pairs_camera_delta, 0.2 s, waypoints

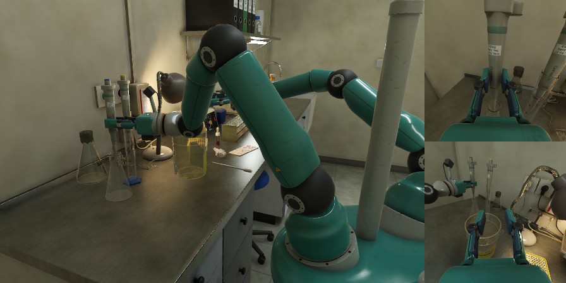R -11 -151 1061, -95 15 -28, -31 -43 85, 40. L -291 -57 846, -99 -5 15, 15 -30 94, 22. Camera 1343, -1 -95 -30

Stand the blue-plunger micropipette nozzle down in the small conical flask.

R: position x=+0 y=+0 z=+1 rotation rx=+0.1 ry=-0.1 rz=+0.0 | L: position x=+0 y=+74 z=+24 rotation rx=+0.0 ry=+0.0 rz=-0.1 grip=-22
